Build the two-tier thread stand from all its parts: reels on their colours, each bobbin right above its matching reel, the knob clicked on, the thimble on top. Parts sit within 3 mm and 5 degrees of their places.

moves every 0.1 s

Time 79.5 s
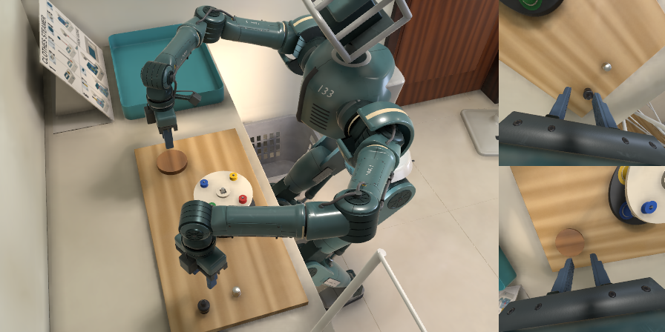C547 R445725488500600500531500405031e471679557 L475739389500600501572500431041e551683392

L499517476499497500500
L499511487
L500505496
L500501500
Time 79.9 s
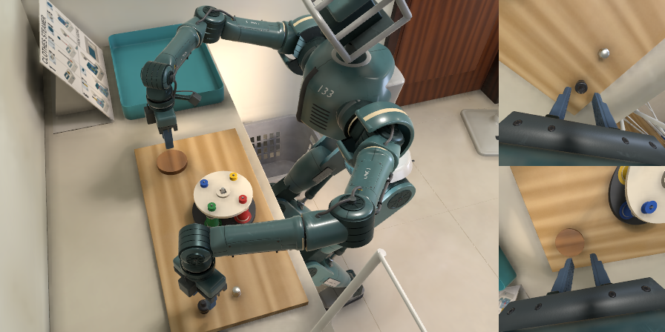C547 R445725488500600500531500405031e471679557 L475744382500600500574500433041e550685392

hold
hold
L499507500
L498514500
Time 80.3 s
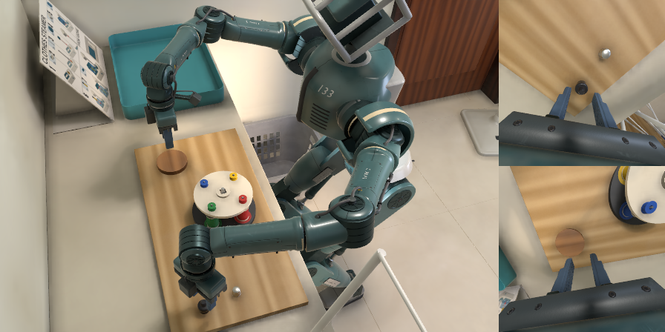C547 R445725488500600500531500405031e472679557 L475746382500600500574500433041e549686392

L499519500e498504500
L500520500e499503500
L500517500
L500512500
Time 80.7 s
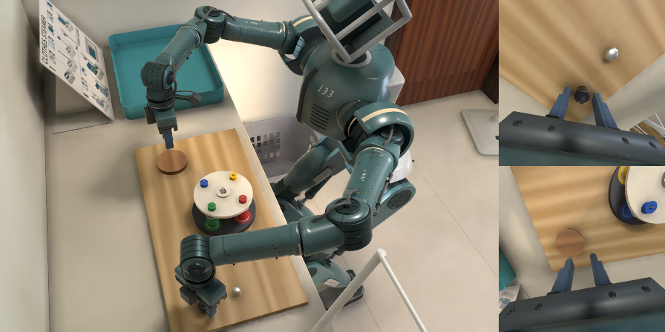C547 R445725488500600500531500405031e472679557 L474754382500600500574500433041e549688392

L500506500
L500502500
hold
hold
L500500500500499500473
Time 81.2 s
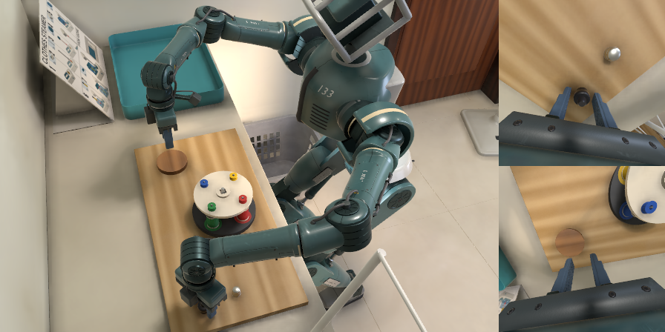C547 R445725488500600500531500405031e472679557 L474755382500600500574500433041e548689392

hold
hold
hold
hold
